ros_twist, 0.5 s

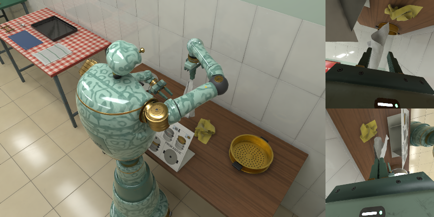R 468 -97 528, 0 0 -100, -100 0 0, 2. L 463 82 266, 3 -94 -33, 100 4 -2, 44. Base. Camera -492 -755 1462, 51 47 -72, 68 -74 -1

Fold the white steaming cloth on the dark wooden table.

right_twist: {linear: {x: 0.001, y: 0.000, z: 0.000}, angular: {x: 0.00, y: 0.00, z: -0.02}}
right_gripper: {position: 0.004}
left_twist: {linear: {x: 0.000, y: 0.000, z: 0.000}, angular: {x: 0.00, y: 0.00, z: 0.00}}
left_gripper: {position: 0.044}
cmd_vel: {linear: {x: 0.000, y: 0.000}, angular: {z: 0.000}}
